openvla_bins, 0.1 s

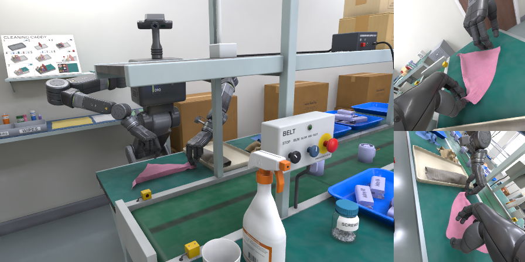R -206 103 1185, 6 96 27, 96 3 -30, 42, tips 15 18 125, 24 76 126, 6 75 126, -10 41 66, -21 39 60. L -14 134 1130, -7 99 15, 73 -5 69, 0, tips 18 -36 123, 23 -50 124, 7 -45 125, -10 -43 56, -22 -42 51. Base. Camera 461, -5 -96 -27

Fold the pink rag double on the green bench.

129 130 128 128 128 128 113 128 128 128 128 128 128 128 128 128 128 128 128 128 128 128 128 128 128 128 128 128 0 128 128 128 128 128 128 128 128 128 128 128 128 128 128 128 128 128 128
